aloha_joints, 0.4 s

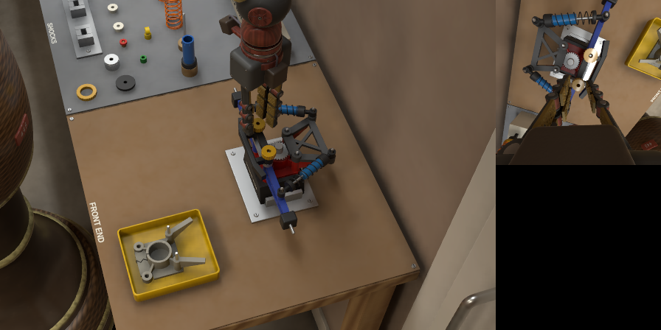R joints -1 24 32 81 0 43 40, 650 11 150, 0 0 -100, -64 -77 0, 31. Torso joints 341. Camera 738 -822 1191, -7 57 -82, 99 15 2
[-0.015, 0.420, 0.552, 1.415, 0.001, 0.746, 0.703, 0.23, 0.341]

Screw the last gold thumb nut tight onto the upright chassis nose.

[-0.015, 0.420, 0.552, 1.415, 0.001, 0.749, -0.202, 0.23, 0.341]
